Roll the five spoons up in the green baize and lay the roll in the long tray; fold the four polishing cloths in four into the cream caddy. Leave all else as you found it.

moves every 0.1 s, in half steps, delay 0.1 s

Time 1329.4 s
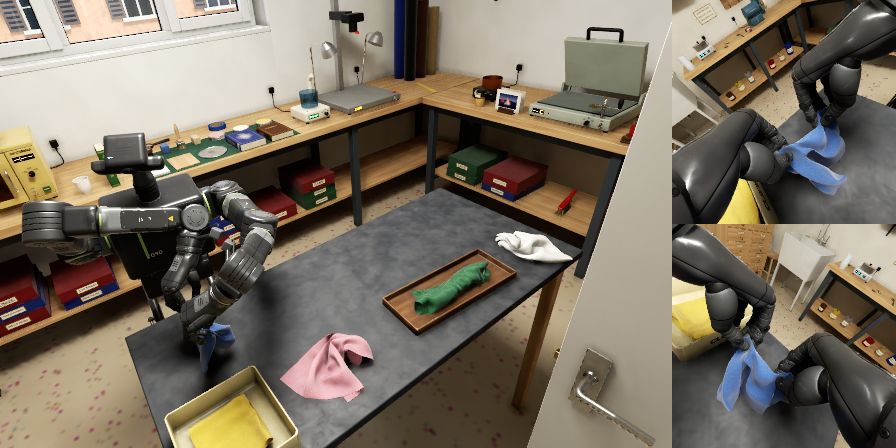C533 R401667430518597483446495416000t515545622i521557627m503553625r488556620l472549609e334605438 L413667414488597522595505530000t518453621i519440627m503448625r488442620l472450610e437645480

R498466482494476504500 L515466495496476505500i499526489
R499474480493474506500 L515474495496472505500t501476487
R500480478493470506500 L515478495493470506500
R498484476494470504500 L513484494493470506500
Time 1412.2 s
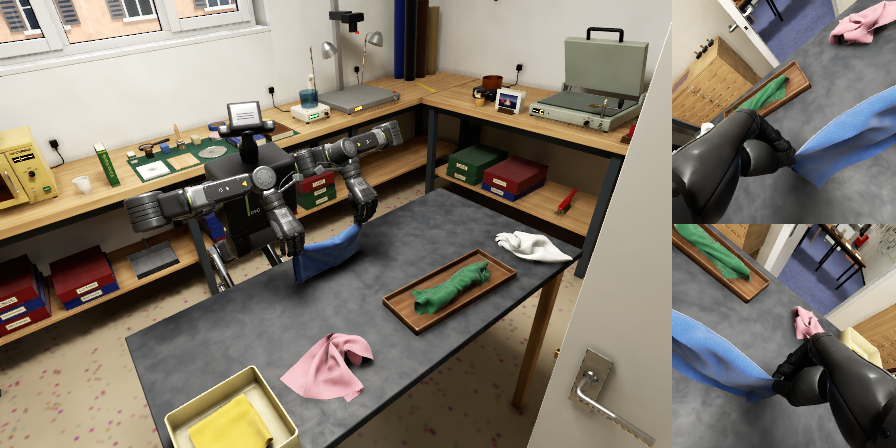C533 R461669483501600506559504419000t516539625i522551626m504551626r488547621l473549609e372622470 L508669518495600501441496581000t516459626i522447626m506453625r487453622l472451609e539633603

R517518478507500505500 L517516478507500505500
R517520477509500505500 L517518477508500507500
R516520474511500506500 L517520477508500507500
R518522475510500508500 L518522475510500508500e499504474
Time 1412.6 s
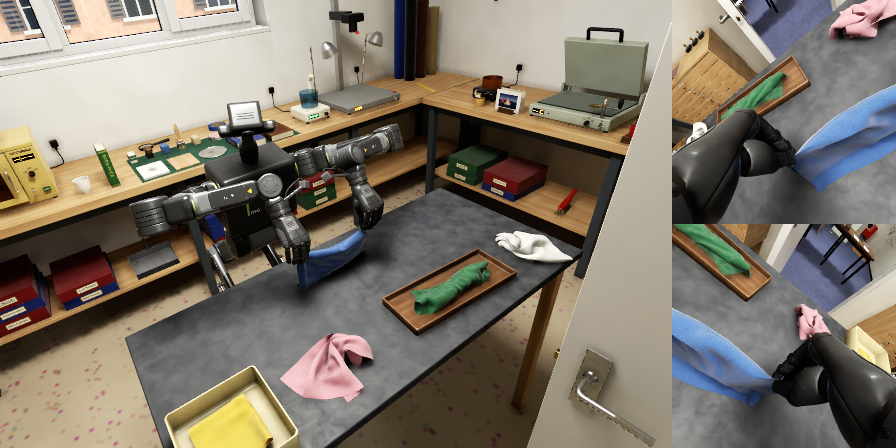C533 R464672479497599510559509420000t516539625i522551626m504551626r488547621l473549609e375624470 L511672514491599506441490580000t516459626i522447626m506453625r487453622l472451609e539634600

R517522477510500508500 L518522475511500506500e497500475
R517524477510500508500 L517522477511500506500
R515524476511500506500 L515524476510500508500
R516526474511500506500 L515526476510500508500
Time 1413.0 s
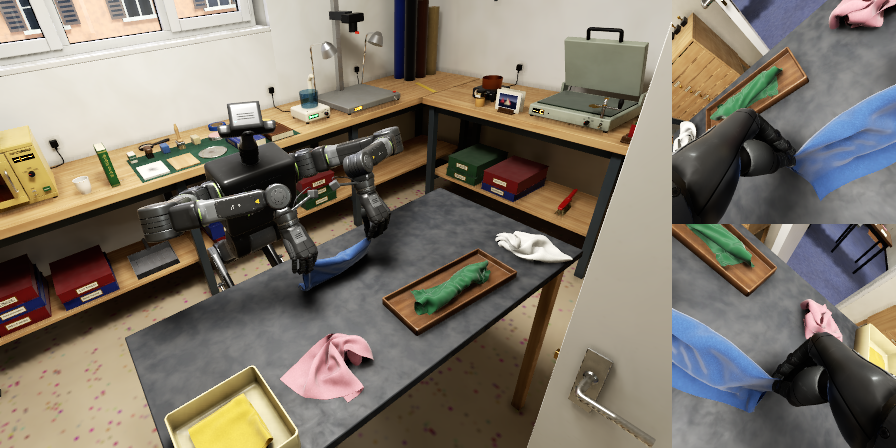C533 R468677474492598517558519421000t516539625i522551626m504551626r488547621l473549609e379627469 L515677509487598513442482580000t516459626i522447626m506453625r487453622l472451609e538635595

R517528477510500508500i496477489 L516528474510500508500
R517530477512500509500e528514500 L518528475510500508500
R515530476512500509500 L517530477510500508500
R517528477510500508500 L517528477511500506500
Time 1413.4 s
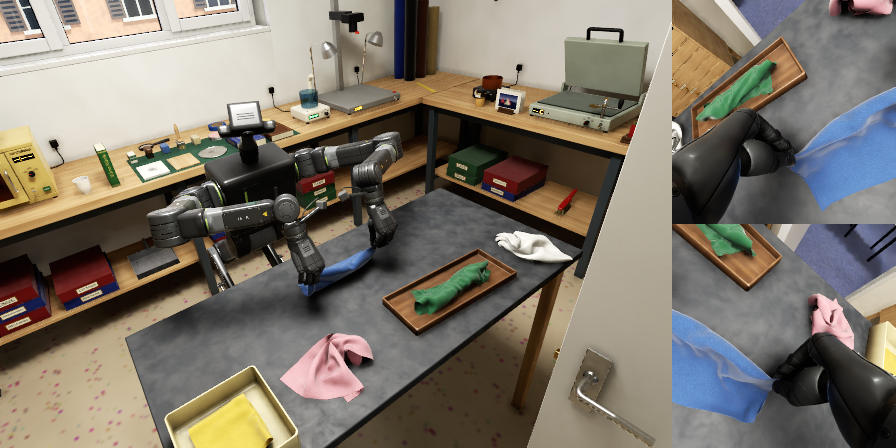C533 R472684469486596526556529423000t516539625i522551626m504551626r488547621l473549609e386632468 L519684503480596521444471578000t516458626i522447626m505453625r487453622l472451609e537639588

R517528477510500508500 L517528477511500506500
R517528477511500506500 L517530477510500508500
R515526476511500506500 L517528478510500508500
R514524480509500505500 L514524480511500506500
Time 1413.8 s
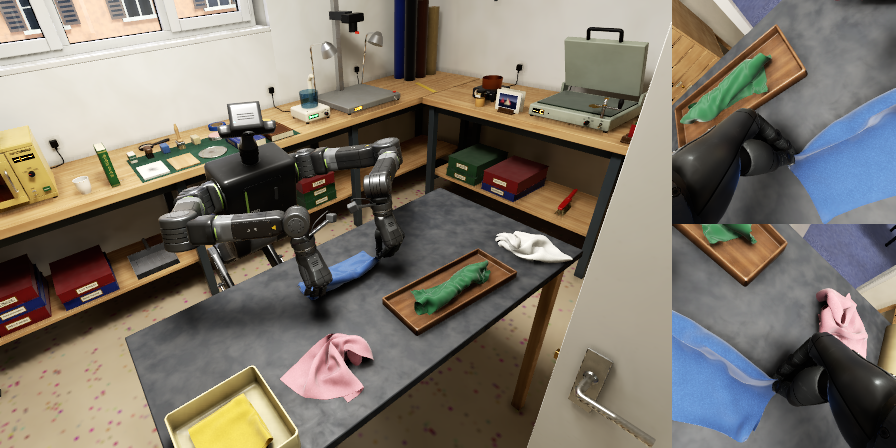C533 R475689465481593532555537425000t516539625i522551626m504551626r488547621l473549609e390635468 L522689499476593527445464575000t516456625i523446627m505453625r487453622l472451609e536641583

R511520483508500507500 L511520481509500505500
R510518485507500505500 L508518486509500505500
R510514485507500505500 L507516488507500505500
R511514487507500505500 L507514488507500505500
